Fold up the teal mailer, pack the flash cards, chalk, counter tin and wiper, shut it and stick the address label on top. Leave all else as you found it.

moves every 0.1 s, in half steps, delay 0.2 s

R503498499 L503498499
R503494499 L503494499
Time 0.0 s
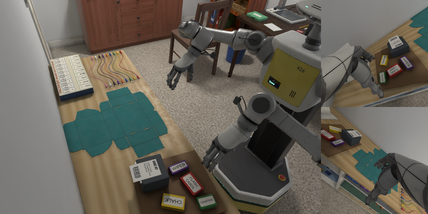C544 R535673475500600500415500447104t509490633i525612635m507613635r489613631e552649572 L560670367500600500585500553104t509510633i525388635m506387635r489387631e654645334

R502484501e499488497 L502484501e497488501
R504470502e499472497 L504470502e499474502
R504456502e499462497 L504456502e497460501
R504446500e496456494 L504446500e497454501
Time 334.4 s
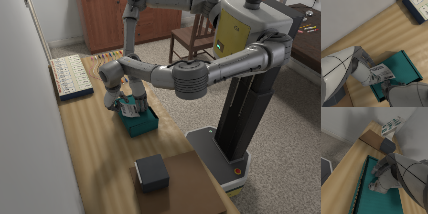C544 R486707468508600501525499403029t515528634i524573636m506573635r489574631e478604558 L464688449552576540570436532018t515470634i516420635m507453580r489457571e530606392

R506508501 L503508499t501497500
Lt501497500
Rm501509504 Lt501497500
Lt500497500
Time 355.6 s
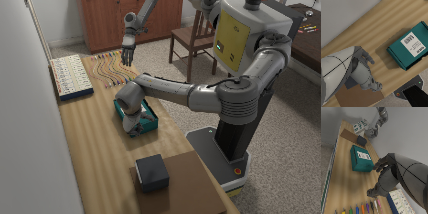C544 R465683535496597475487474404069t512508634i524594636m507594636r489594631e519598627 L491681411560570538569430520047t512492634i516406636m506453580r489456571e557599362

hold
hold
hold
hold
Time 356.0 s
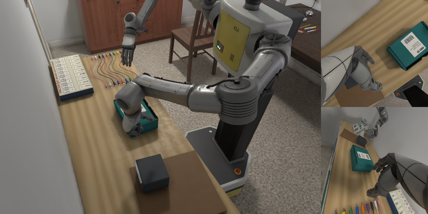C544 R465683535496597475487474404069t512508634i524594636m507594636r489594631e519598627 L491681411560570538568430520047t512492634i516406636m506453580r489456571e557599362

hold
hold
hold
hold
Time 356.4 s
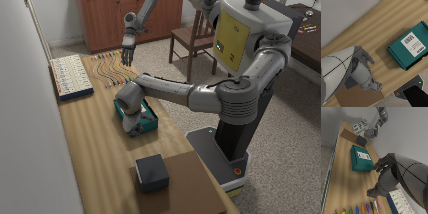C544 R465683535496597475487474404069t512508634i524594636m507594636r489594631e519598627 L491681411560570538568430520047t512492634i516406636m506453580r489456571e557599362

done
